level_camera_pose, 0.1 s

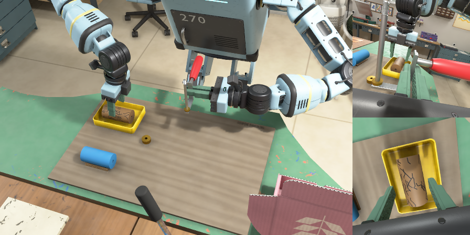R -256 910 944, -15 99 5, 34 1 94, 61. L -11 836 919, -97 0 26, 26 -2 97, 5. Base. Camera 991, -5 72 69, 100 7 0
R436728486485599505534501594061 L497709480403500526526498597005 B500500500

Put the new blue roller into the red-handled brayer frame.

R434722481485599505534500594061 L497709480403500525525498597000
